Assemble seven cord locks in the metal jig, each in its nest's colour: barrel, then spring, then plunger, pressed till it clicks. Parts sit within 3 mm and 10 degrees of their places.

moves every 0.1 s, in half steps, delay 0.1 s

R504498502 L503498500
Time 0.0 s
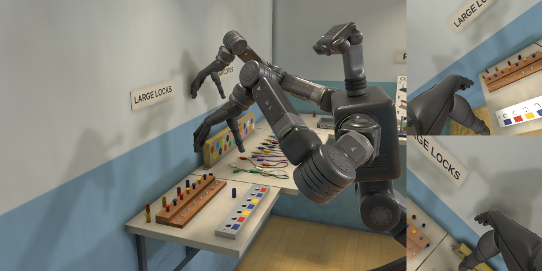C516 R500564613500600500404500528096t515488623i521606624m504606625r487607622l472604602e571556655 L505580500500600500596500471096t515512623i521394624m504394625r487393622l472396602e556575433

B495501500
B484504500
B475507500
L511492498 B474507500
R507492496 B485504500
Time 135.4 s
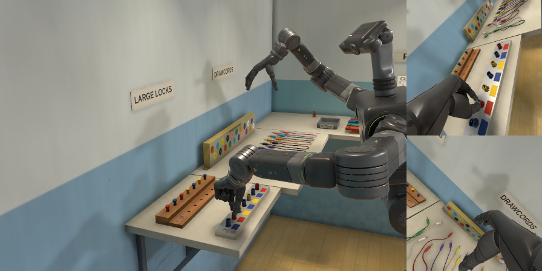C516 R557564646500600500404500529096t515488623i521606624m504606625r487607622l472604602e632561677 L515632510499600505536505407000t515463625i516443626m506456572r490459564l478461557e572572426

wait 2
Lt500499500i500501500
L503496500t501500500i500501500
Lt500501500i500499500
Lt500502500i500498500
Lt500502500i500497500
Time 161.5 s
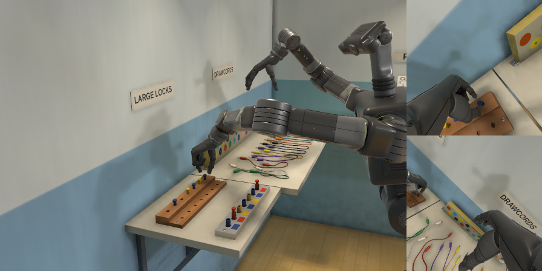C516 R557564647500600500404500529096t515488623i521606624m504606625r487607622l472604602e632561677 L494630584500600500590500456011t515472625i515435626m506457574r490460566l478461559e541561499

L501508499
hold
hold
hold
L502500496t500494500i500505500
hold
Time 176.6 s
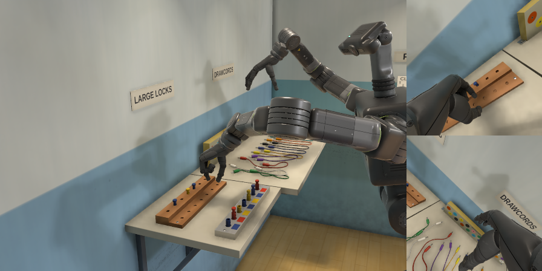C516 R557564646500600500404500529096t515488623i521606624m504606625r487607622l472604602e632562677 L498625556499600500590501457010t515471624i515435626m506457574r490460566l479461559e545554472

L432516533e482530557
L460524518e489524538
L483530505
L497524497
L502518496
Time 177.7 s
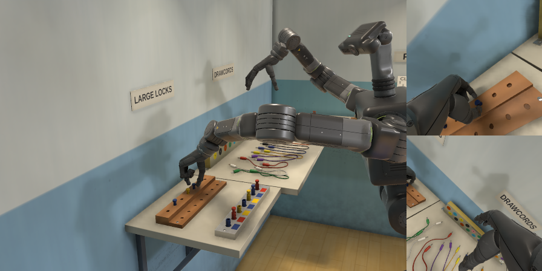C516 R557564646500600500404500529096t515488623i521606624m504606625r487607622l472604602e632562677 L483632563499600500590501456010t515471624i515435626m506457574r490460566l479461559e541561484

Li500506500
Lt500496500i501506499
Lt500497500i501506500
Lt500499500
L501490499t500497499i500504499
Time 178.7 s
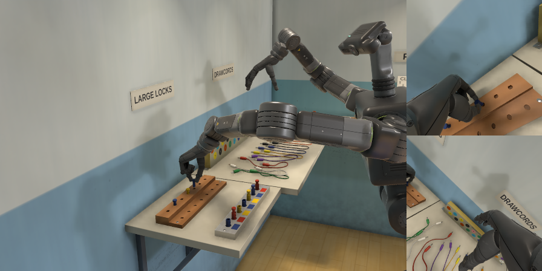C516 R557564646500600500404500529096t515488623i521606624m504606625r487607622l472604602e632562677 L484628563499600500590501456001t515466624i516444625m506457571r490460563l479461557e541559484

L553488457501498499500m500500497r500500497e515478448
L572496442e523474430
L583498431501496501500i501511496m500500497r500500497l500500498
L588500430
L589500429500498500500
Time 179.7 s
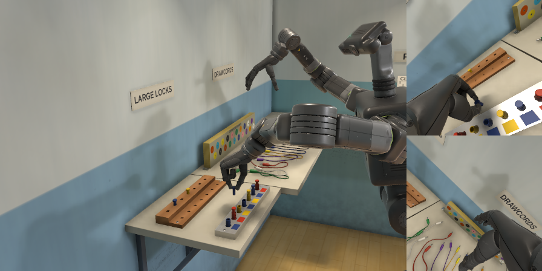C516 R557564646500600500404500529096t515488623i521606624m504606625r487607622l472604602e632562677 L519625535497600502592503460001t515466624i516443625m506456564r490459557l479459551e555554449

L523504481e511506485
L507506493
hold
hold
hold
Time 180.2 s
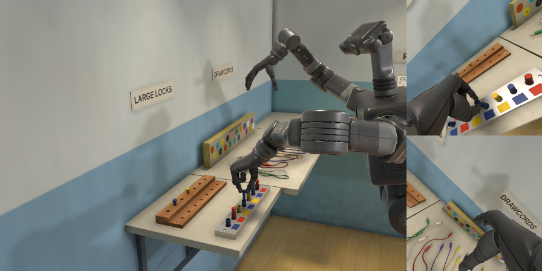C516 R557564646500600500404500529096t515488623i521606624m504606625r487607622l472604602e632562677 L524626530497600501592503460001t515466624i516443625m506455563r490457556l478458551e558556444

L504498499
hold
hold
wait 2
L500500500501500499500
L500504500
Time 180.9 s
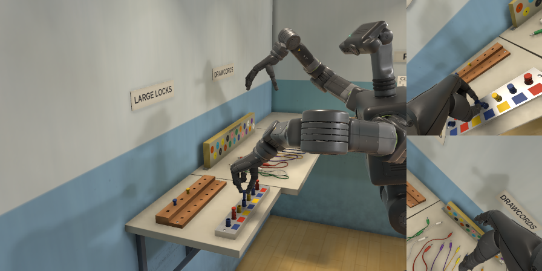C516 R557564646500600500404500529096t515488623i521606624m504606625r487607622l472604602e632561677 L525626530498600501592503460001t515466624i516443625m506455563r490457556l478458551e558556444

L500508497
L500508497
L501508499
L501508499
L501508499
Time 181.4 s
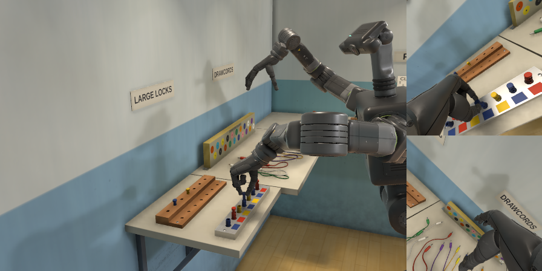C516 R557564646500600500404500529096t515488623i521606624m504606625r487607622l472604602e632561677 L524628530498600502592502460001t515466624i516443625m506455563r490457556l478458551e558557444

L501508499
L503510500
L503510500
L501508499
L501510499
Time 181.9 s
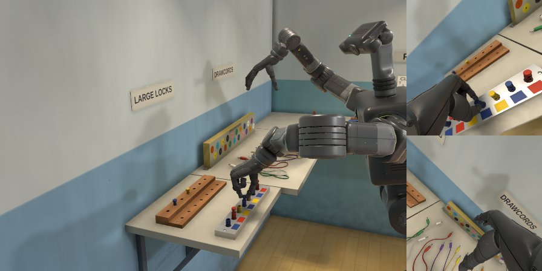C516 R557564646500600500404500529096t515488623i521606624m504606625r487607622l472604602e632561677 L524631530498600502592503460001t515466624i516444625m506455563r490457556l478458551e557558444

L501514499
L501514499
hold
hold
L503502497t501495499i501505499
L503494497t501500500i500501500
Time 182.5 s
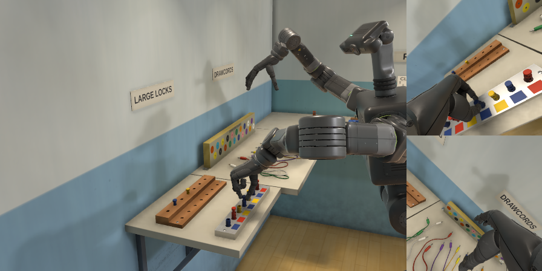C516 R557564646500600500404500529096t515488623i521606624m504606625r487607622l472604602e632561677 L524631530498600502592503460001t515466624i516444625m506455563r490457556l478458551e557559444

Lt500501500i500499500
L501496499t500502500i500499500
Lt500502500i500498500
Lt500502500i500497500
L501490499t500504500i499493499m500502503r500500503l500501503
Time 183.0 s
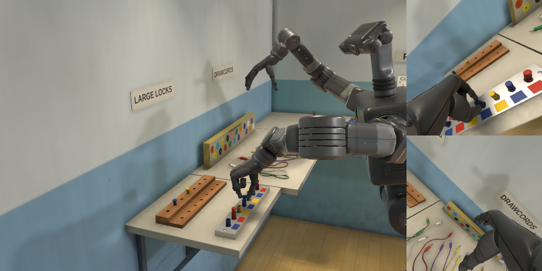C516 R557564646500600500404500529096t515488623i521606624m504606625r487607622l472604602e632561677 L524631530498600502592502460005t515469624i516442626m506455563r490457556l478458551e557559444

L501480499t500503500m500503505r500501504
L500470500t500501500i499496500m500501507r500502507l501502506
L494470503l500501503e504480504
L474480513m500500504r500500503
L449490525m500500502r500500502l500500502
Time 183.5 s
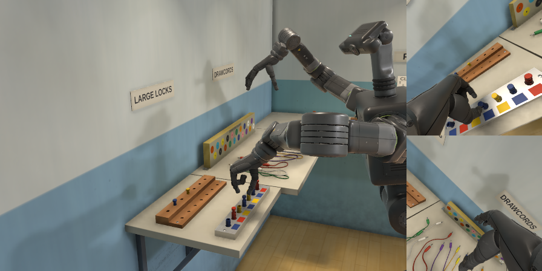C516 R557564646500600500404500529096t515488623i521606624m504606625r487607622l472604602e632562677 L524626530498600502592503460010t515471624i515435625m506457570r490459563l479460556e558556444

L423496538499502499500m500500502r500500502
L406498546499504499500m500500502e464492561
L396496550t500501500r500500502l500500502e460494575
L395496551500504500500m500499502e462500576
L397496551e463510581
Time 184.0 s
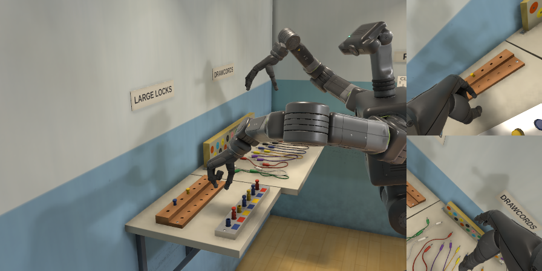C516 R557564646500600500404500529096t515488623i521606624m504606625r487607622l472604602e631562677 L504625540500600501591501459010t515471624i515435626m507458573r490459565l478460558e551554457

L400500548499504501500l501500501e466516581
L413508542e472522572
L432514533e478526559
L461522517501500501500e486522538
L484530504500500500500
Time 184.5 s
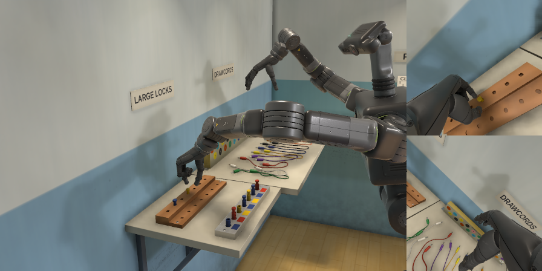C516 R557564646500600500404500529096t515488623i521606624m504606625r487607622l472604602e632561677 L481626552500600500590500456011t515472624i515435626m507457574r490459566l479461560e543558476

L496524498
L500518497
L501508499
hold
hold
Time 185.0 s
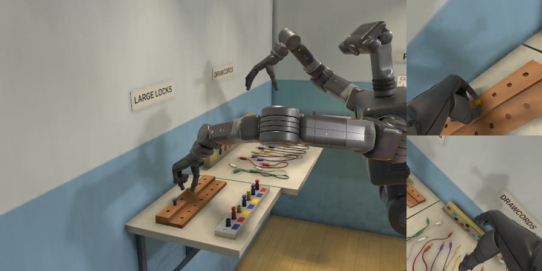C516 R557564646500600500404500529096t515488623i521606624m504606625r487607622l472604602e632562677 L478632553500600500590500456011t515472624i515435626m507457574r490459566l479461560e542561478

hold
L501500499t500496500i500505500
hold
Lt500496500i501506500
Lt500496500i501506500
Li501506500
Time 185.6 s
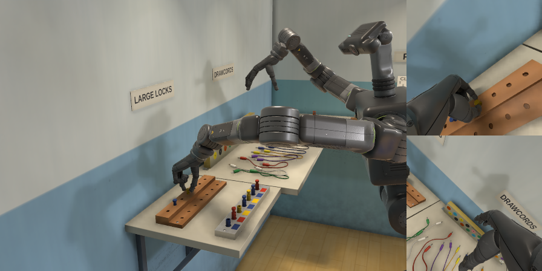C516 R557564646500600500404500529096t515488623i521606624m504606625r487607622l472604602e632562677 L478633553500600500590500456004t515468624i516441626m507457574r490459566l479461560e542561478

Lt500496500i501506500
L503490497t500497499i500504498l500500499
L503480497t501493498i501508497m500500498r500500497l500500498
L503470497t501489496i502511495m500500497l500500497
L504464496m500500497r500500497
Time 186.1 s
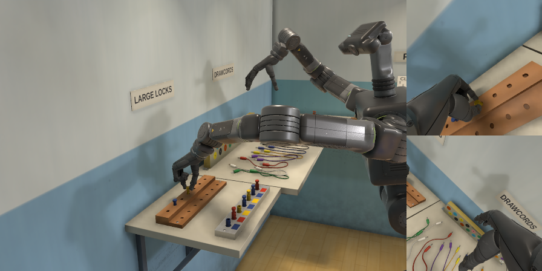C516 R557564646500600500404500529096t515488623i521606624m504606625r487607622l472604602e632562677 L479630553500600500590500456002t515467624i516444626m507457573r490459565l479460558e542560478

L515470486t501488497i502512496m500500497r500500497l501500498
L531478474t501488497m500500497r500500497l501499498
L554490455501498501500m500500497r500500497l501499498e519482444
L572496442e529480425
L585498433501498501500m500500497r500500497l500500498e537482417
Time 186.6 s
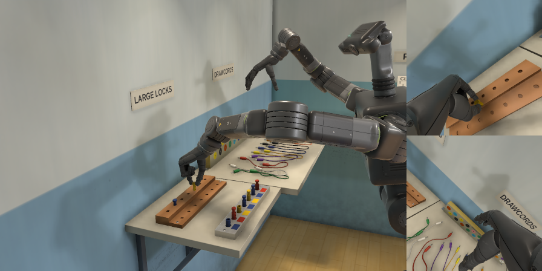C516 R557564646500600500404500529096t515488623i521606624m504606625r487607622l472604602e632561677 L486625547499600500590501457001t515466624i516444626m507456568r490459561l479460555e545556470

L586500431500498500500
L588498430500496500500
L588500430m500500497r499499498l500499498
L585500433500498500500
L580500437500498500500e550534424
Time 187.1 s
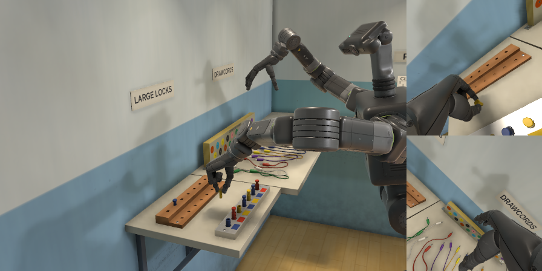C516 R557564646500600500404500529096t515488623i521606624m504606625r487607622l472604602e632562677 L508625529498600501591502459001t515466624i516444626m507456565r490459558l479459552e555555448

L563500450500498500500m500499498r500499499l500499499
L544500465
L522502482
L507504493
hold
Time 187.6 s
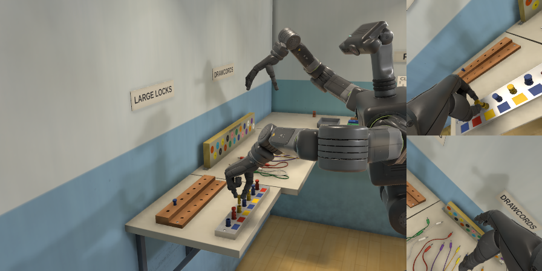C516 R557564646500600500404500529096t515488623i521606624m504606625r487607622l472604602e632562677 L520626520497600501592503460002t515466624i516444626m507455562r490458556l478458551e565561435

hold
hold
hold
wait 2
L500500500
L500502500501500499500
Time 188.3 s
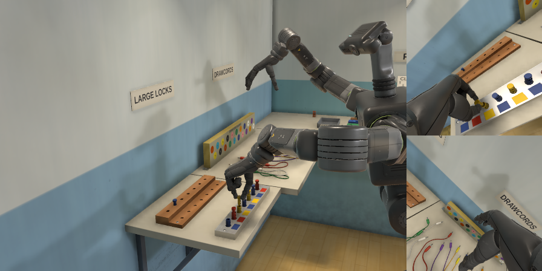C516 R557564646500600500404500529096t515488623i521606624m504606625r487607622l472604602e632562677 L519626520498600501592503460002t515466624i516444626m507455562r490458556l478458551e565562435

L500504500
L501506499500498497500
L501508499
L503510500500500500500
L503510500
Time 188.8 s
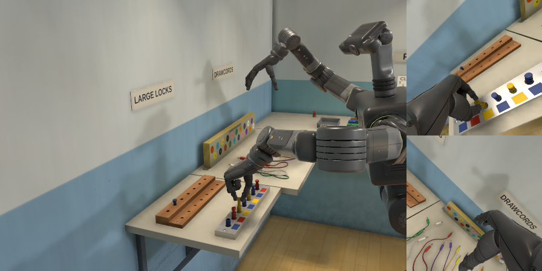C516 R557564646500600500404500529096t515488623i521606624m504606625r487607622l472604602e632562677 L519628520499600501592501461002t515466624i516444626m507455562r490458556l478458551e564562435

L501508499t503488496r500499499
L501508499
L501508499
L501510499
L501510499t501489497
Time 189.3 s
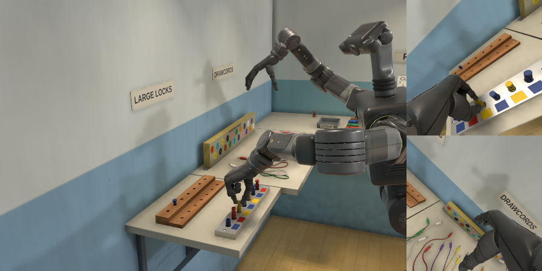C516 R557564646500600500404500529096t515488623i521606624m504606625r487607622l472604602e632562677 L519630520499600502592502460001t516466624i516444626m507455562r490457556l478458551e564563435

L501512499
L501514499
L501516499
hold
L499500499500500500500
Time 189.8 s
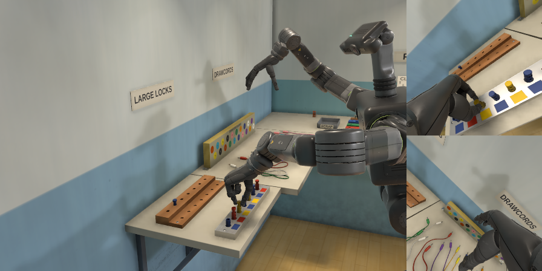C516 R557564646500600500404500529096t515488623i521606624m504606625r487607622l472604602e632562677 L519631520498600502592502460001t516466624i516444626m507455562r490457556l478458551e564564435

L501500499
L501502499
hold
hold
hold
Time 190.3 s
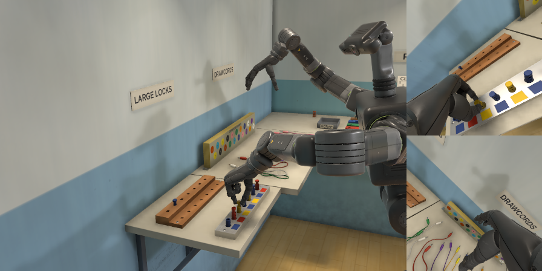C516 R557564646500600500404500529096t515488623i521606624m504606625r487607622l472604602e631562677 L519631520498600502592503460002t516467624i516444626m507455562r490457556l478458551e564564435

L503500497499500499500t501489497i502510497
Lt500495499i500504499
Lt500501500i499500500
L501500499i500499500
Lt500502500
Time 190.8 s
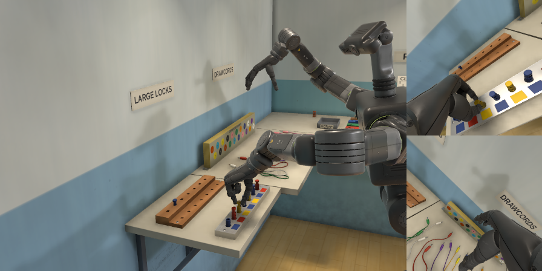C516 R557564646500600500404500529096t515488623i521606624m504606625r487607622l472604602e631562677 L519631520499600501592502460003t516468624i516443626m507455562r490457556l478458551e564564435

L503498500t500502500i500498500
L503492500t500504500i499496499
L503482500t500505500i499492499m500501505r500502504l501502503
L501472499t500503500m500501504r500501503l500501503
L497470500t499500500m500501507r500502507l501502505
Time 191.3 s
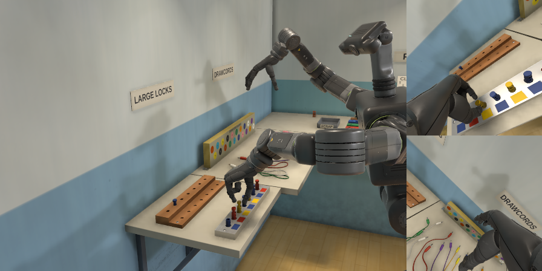C516 R557564646500600500404500529096t515488623i521606624m504606625r487607622l472604602e632562677 L519629520499600501592502460011t515472624i515437625m507456565r490458558l479459552e564563435

L484478504t500499500i500499500r500501504l500501503
L464486508
L436494516500502500500m499500502r500500502l500500502
L414498519m499500502r500500502e466486542
L404498523499502499500m500500502r500500502e458484555
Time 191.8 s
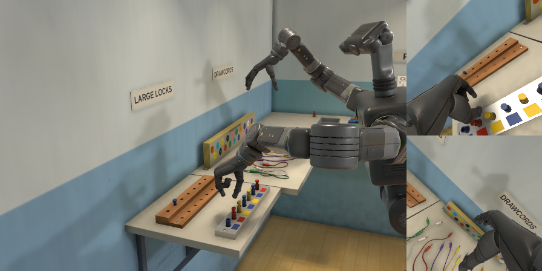C516 R557564646500600500404500529096t515488623i521606624m504606625r487607622l472604602e632562677 L510625522499600501591501460011t515472624i515434625m506457571r490460563l478460557e562561438

L400496524500502500500m500500502r500500502l500500502e459490559
L397496524500504500500m500500502r500500502e456498565
L397498524m500500502e459502565
L399498523499502501500l501501501
L406504522499502501500
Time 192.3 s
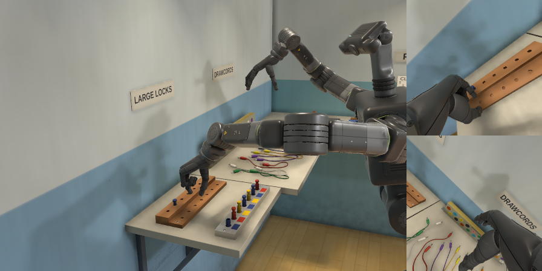C516 R557564646500600500404500529096t515488623i521606624m504606625r487607622l472604602e632562677 L484625529501600500591500458011t515472624i515434625m506457573r490460566l478460559e551559453

L424508518
L447518511
L472524505
L490528501
L501522499
